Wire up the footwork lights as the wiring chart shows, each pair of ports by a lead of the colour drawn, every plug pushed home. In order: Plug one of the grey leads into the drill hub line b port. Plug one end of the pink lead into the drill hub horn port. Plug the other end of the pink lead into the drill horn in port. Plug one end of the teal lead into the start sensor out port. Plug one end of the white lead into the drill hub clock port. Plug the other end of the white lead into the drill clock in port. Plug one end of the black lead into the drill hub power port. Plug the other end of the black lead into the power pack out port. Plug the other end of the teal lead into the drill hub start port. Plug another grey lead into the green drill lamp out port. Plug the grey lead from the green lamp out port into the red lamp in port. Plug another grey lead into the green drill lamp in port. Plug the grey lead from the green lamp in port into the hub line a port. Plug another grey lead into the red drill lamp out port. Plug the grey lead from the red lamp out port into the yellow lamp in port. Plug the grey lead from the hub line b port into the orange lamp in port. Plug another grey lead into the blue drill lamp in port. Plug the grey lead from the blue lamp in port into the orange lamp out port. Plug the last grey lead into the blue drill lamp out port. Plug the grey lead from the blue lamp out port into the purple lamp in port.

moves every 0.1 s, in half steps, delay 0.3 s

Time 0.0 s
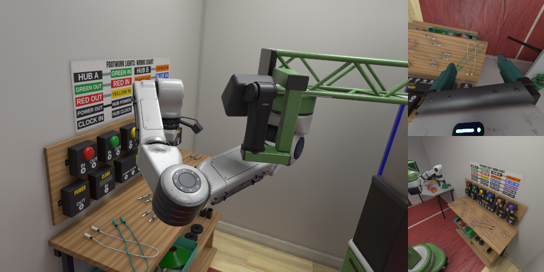C519 R481592435500600500497500400094e496570363

hold
B500496497
B501487488
B501474476
B501462466
B501453458
B501446451
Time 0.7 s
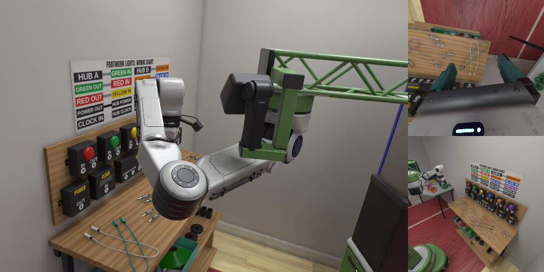C519 R481592444500600500495500400094e495570368

B501441447
B501440446
B501443448
B501449453
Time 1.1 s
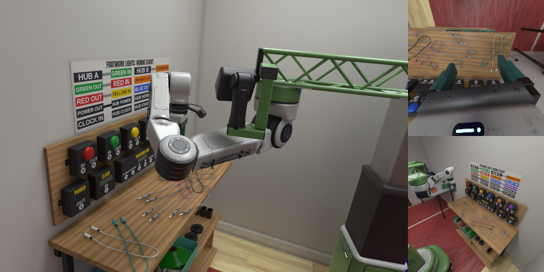C519 R485593487500600500481500402094e490570407

B501457461
B501468471
B501480483
hold
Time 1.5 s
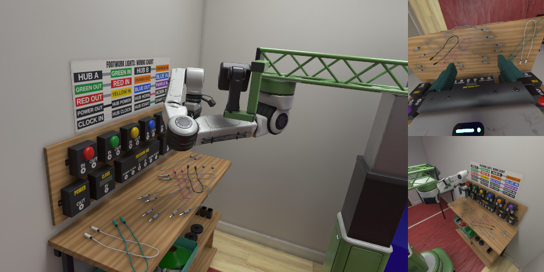C519 R497593534500600500467500406094e489570455

hold
hold
hold
hold
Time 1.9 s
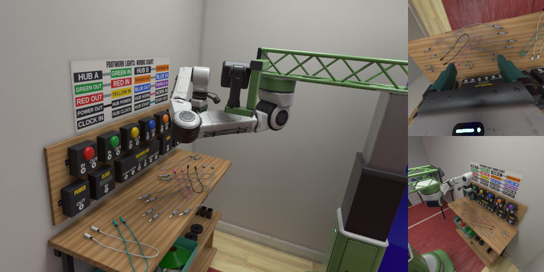C519 R502593547500600500463500407094e491570473

hold
hold
hold
R500502500
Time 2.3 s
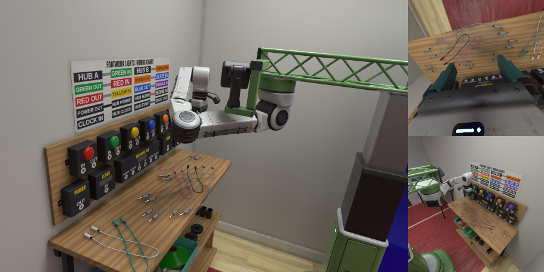C519 R502592547500600500463500407094e491570473

R500512500e500512500
R500526500e500528500
R500542500e500540500
R500552500e501550498
R500554500e501554498
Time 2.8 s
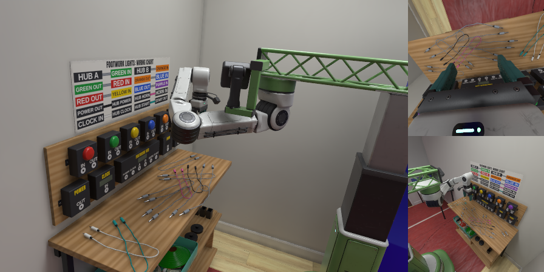C519 R502594547500600500463500407094e491571473

R500548500e500550500
R503544499e500544500
R503544499e500544500
R500544500e500544500
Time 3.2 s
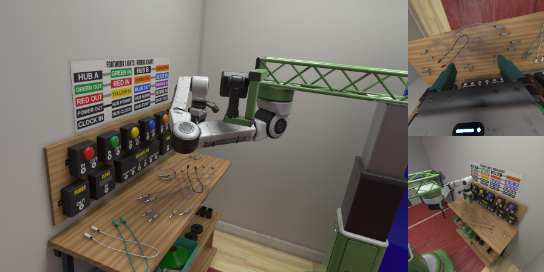C519 R502604547500600500463500407094e492581473

R500540500e499542502
R500530500e498534504
hold
hold
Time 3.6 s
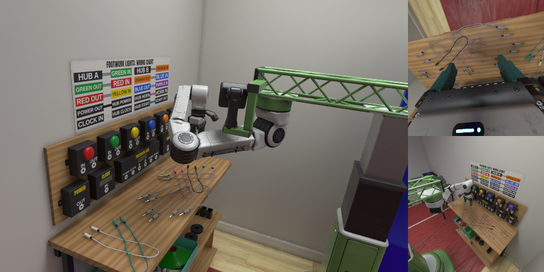C519 R502612546500600500463500407094e492590473

hold
hold
hold
hold
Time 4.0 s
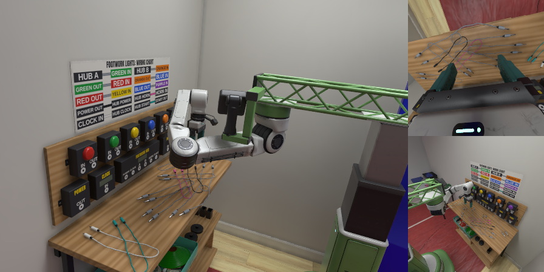C519 R502617546500600500463500407094e491594473

R499490515512496494500
R497476534526490488500e505506489
R493454556544482477500e510512480
R487432574562474468500e511548492
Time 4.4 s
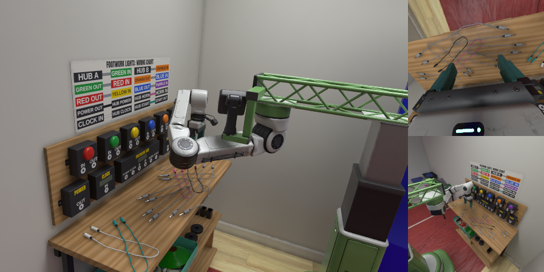C519 R502617547500600501463501407094e491594473

R482410583575472461500
R482396583582474455500
R481386575583478451500
R480380568583482449500
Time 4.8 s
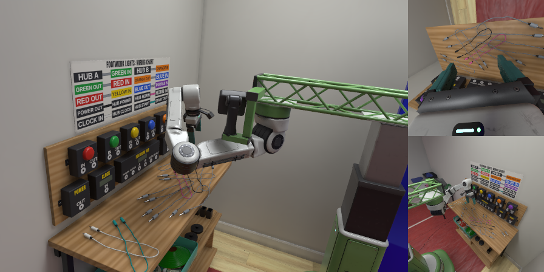C519 R500606559515592537480539410094e493599471

R478376558582486446500
R476374550582488442500e520592561
R473374542582492440500e523592571
R471374533581496439500
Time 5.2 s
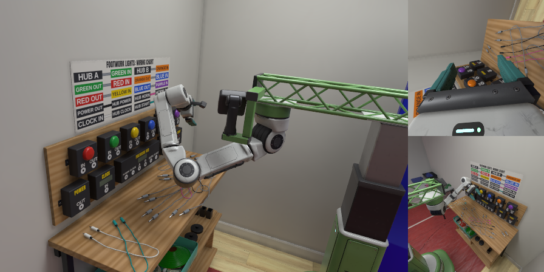C519 R496585573530555578509580440094e495617477

R470378525579500438500
R467382517579502438500
R466386510578504435500
R463394502574508434500
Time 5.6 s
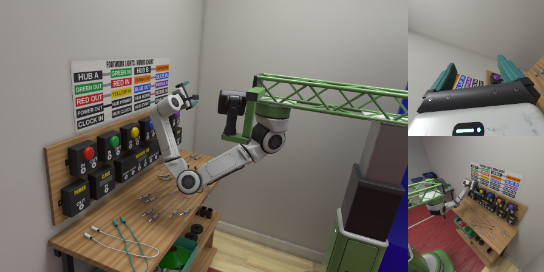C519 R491559582534490593548587492094e499635492

R464412496567510435500
R465430494560510436500
R469446490554512439500
R476462486547514445500
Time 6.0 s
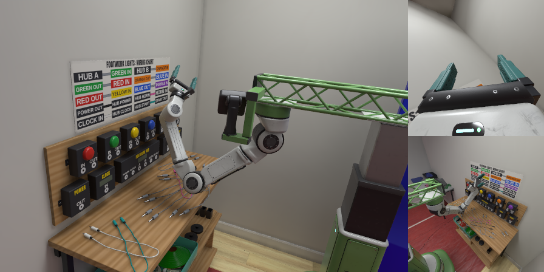C519 R483535584519432571581552528094e505647515

R479474483543514448500
R485490481540516448500
R489508481540518450500
R489528477538520449500
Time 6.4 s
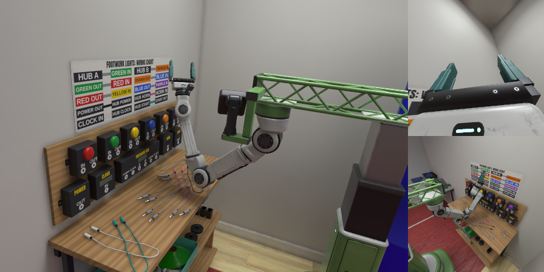C519 R476523581485408536596496529094e515652539

R492542476536520449500e612496594
R490560475538520445500e618494582
R490574475540520444500e625486576
R493588477542518440500
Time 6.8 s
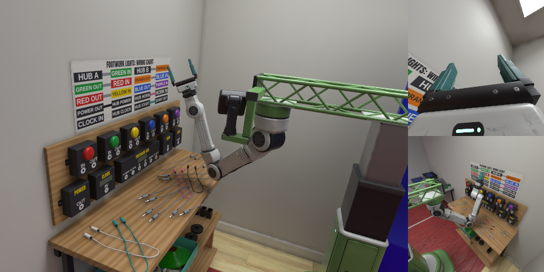C519 R473526577456412516590457510094e533652563

R493600477544518437500
R495616482546518431500
R496634485546516427500
R502646492548514423500
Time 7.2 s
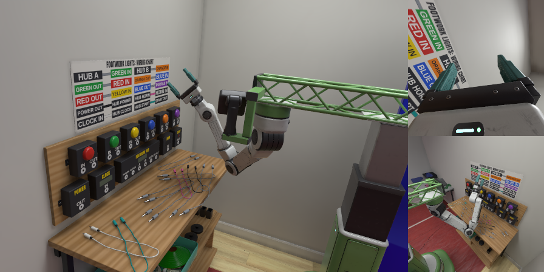C519 R471542572426433502565426482094e558650578

R508650497545510424500
R514648502545508426500
R521646503542504427500
R529644505542500427500e550412531
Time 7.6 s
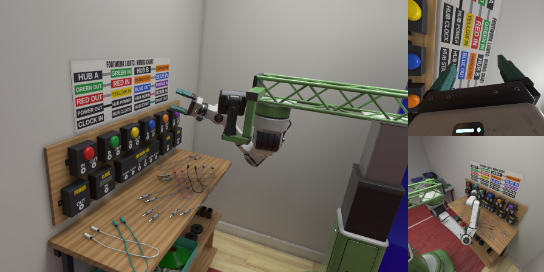C519 R471570569402479497520416450094e584640588

R536642508540496426500
R542638509538494425500
R552634512537492424500
R560628514536488426500
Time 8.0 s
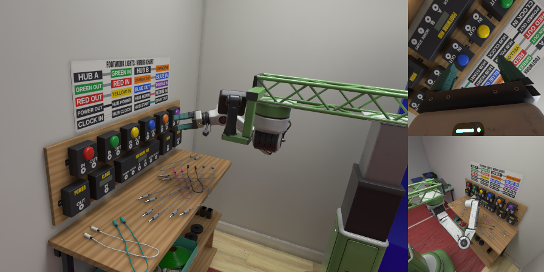C519 R476601570405530501479436426094e599624594

R567616517535486428500e473414523
R564594515529486436500e466428519
R551562514521490452500e472446513
R533534509512494470500
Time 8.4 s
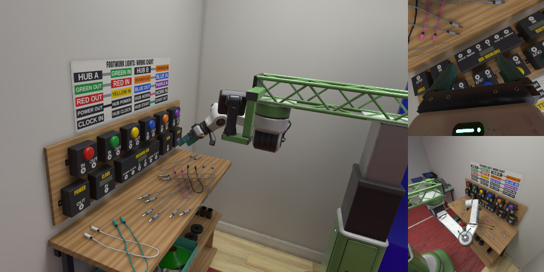C519 R485625573428568509461470413094e601604600

R514514502505498485500
hold
R498498499500500500500
hold
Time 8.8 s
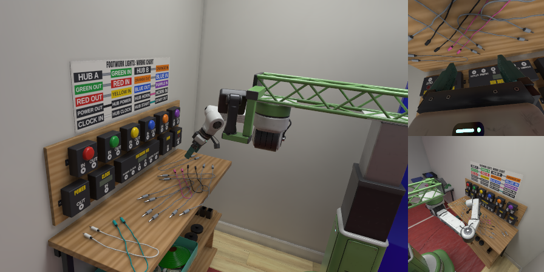C519 R496640576455588517463499407094e596593603

R499500502500500500495
R489510504500496500500
R475520506500492500481
R453538510499484497500
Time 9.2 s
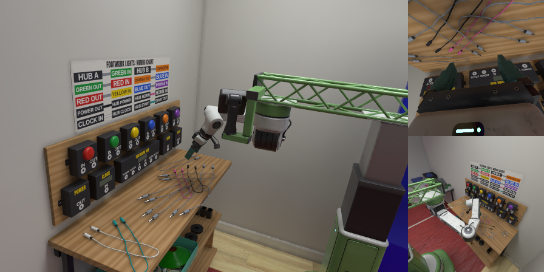C519 R496640576456588517463500407094e595592603

R436556518499478497465
R420570523499472497500e441546503
R414574525499470497470
R415572523499470497500
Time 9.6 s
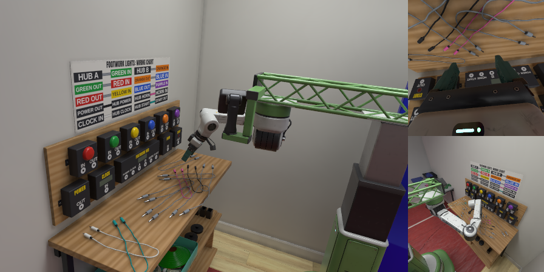C519 R489646578456589513471500404079e591595604

R422566523501474498482
R441550516501480498500
R462534510501486498500
R480516506500492500500
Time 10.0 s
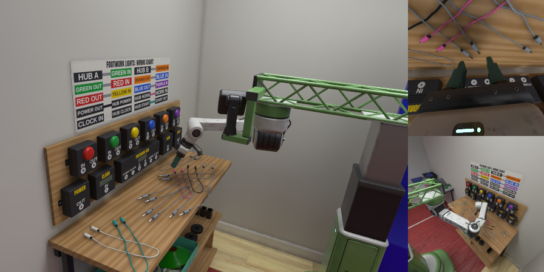C519 R472662583457590504491500400043e578603604

hold
hold
hold
hold
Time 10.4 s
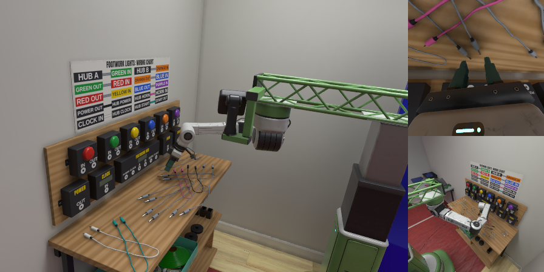C519 R464668585458591500500500400039e570607603

hold
R502498501
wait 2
R500498500
hold
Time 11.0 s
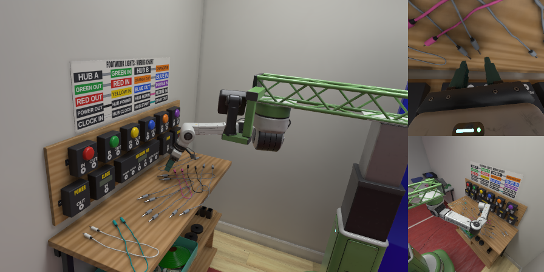C519 R465668585457590500500500400039e570607603

hold
R500512500
R500528500500502500500
R503548499e500534491
R503560499500502500500
R502558501500502500500
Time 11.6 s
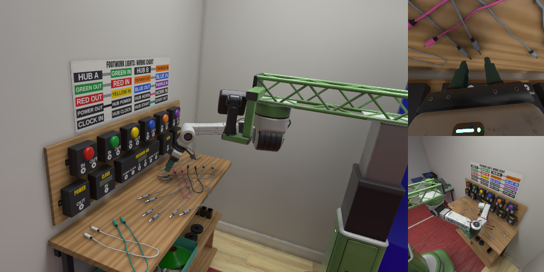C519 R465669585457590500500500400039e570607603

R500544500500502500461
R500528500
R500516500
hold
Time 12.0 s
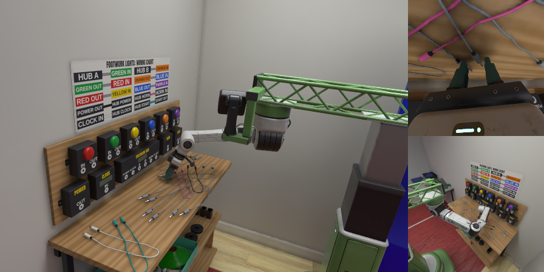C519 R465681585457590500498500400039e570614601

hold
hold
hold
hold
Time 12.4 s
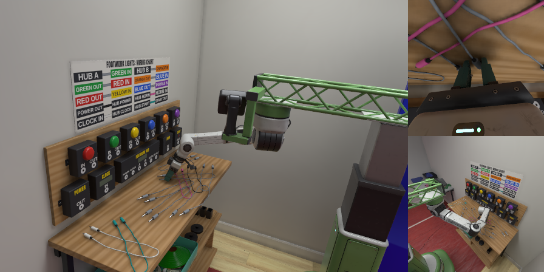C519 R465684585457590501498500400022e570616600

hold
hold
R500484500
R502466501
R504438502
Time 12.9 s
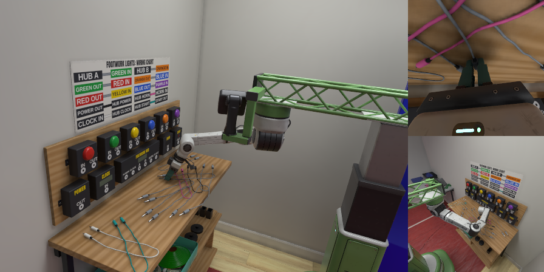C519 R465684585457590501498500400014e570616600

R507416503500502500500e514458513
R521396508501504503500e527452513
R533388514500506504500
R541382520499508506500
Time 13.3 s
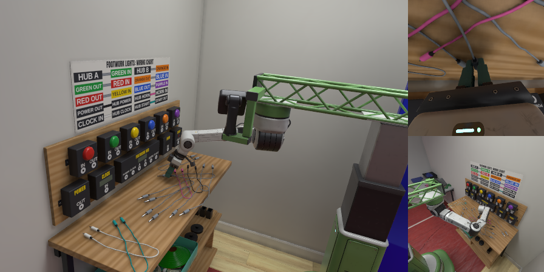C519 R465677585457590501498500400014e570612602

R547382523500510509500
R551380523500510509500
R553380523501510507500e563448497
R550380524501510507500
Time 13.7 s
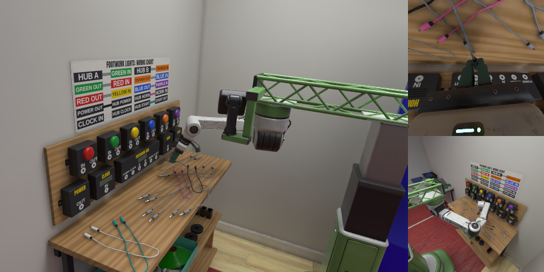C519 R471654588455589503494500400014e578601604

R550380524501512507500
R551380523501512507500
R553380523501510507500
R552380525500510509500
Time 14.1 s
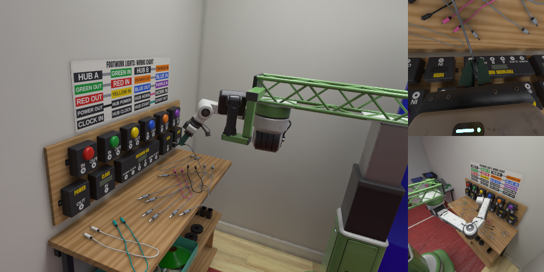C519 R482629593450586507486500401014e592589604

R550380524502512510500
R541376522503514512500
R532370517506516516500
R517366515508520524500
